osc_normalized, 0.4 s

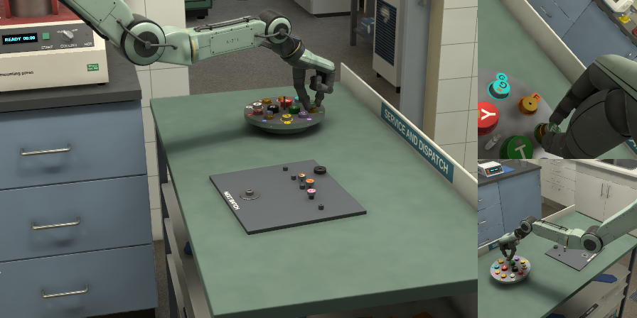R 807 171 954, 6 1 -100, 96 26 6, 4, tips 19 39 149, 21 71 150, 8 54 76, -13 52 68. Base. Camera 75 -1654 1640, 25 88 -39, 96 -29 -3

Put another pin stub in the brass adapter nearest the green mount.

[-0.005, -0.002, -0.022, 0.000, 0.000, 0.000, 1.00, 0.000, 0.000, 0.000, 0.000, 0.000, 0.000, 0.000, 0.000, 0.000, 0.000, 0.000, 0.000, 0.000, 0.000, 0.000]
